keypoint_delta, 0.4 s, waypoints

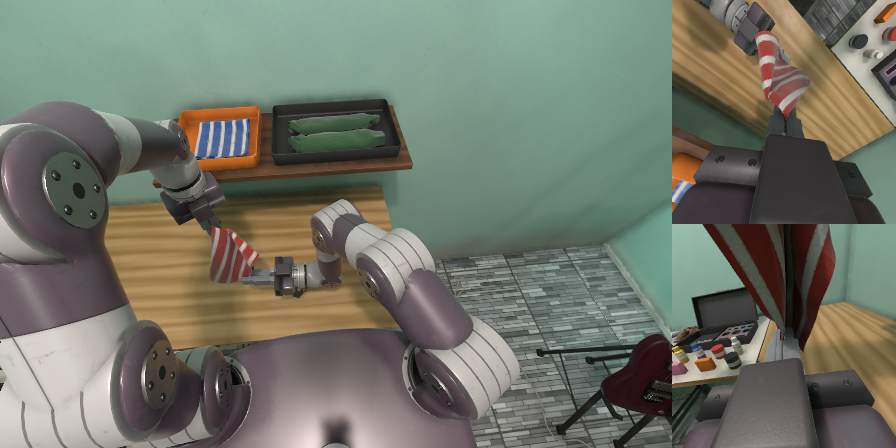R -235 727 316, -99 -9 -10, -10 -1 99, 5. L -263 523 345, 0 100 -1, -81 0 -59, 6. Base. Head -6 56. Camera 1649, 0 83 56, 100 0 0

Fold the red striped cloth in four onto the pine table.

R500500500500500505500500496 L500500500504500503496500497 B500500500 E501500
